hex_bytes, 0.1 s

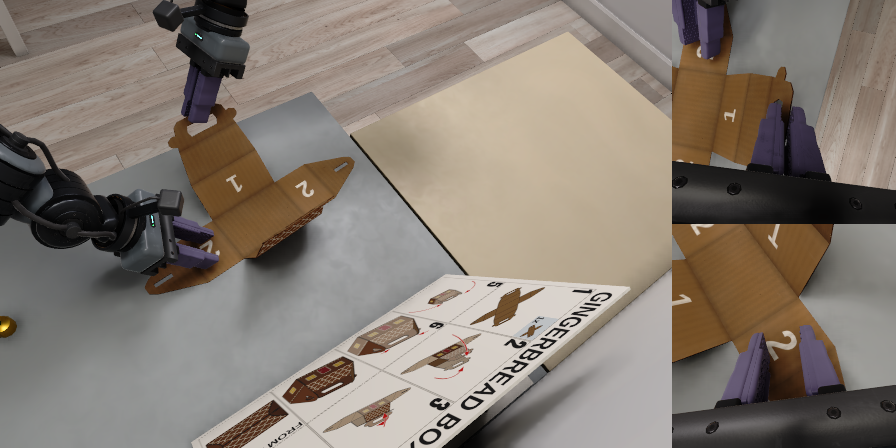R -102 661 326, 64 74 19, 28 -1 -96, 31. L -128 577 505, -26 85 -46, -65 21 73, 8. Base. Camera 681, 12 86 50, 99 -13 0

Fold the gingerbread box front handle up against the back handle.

800800800800800800AD081B76A7BB82B7FA801CE9800800800
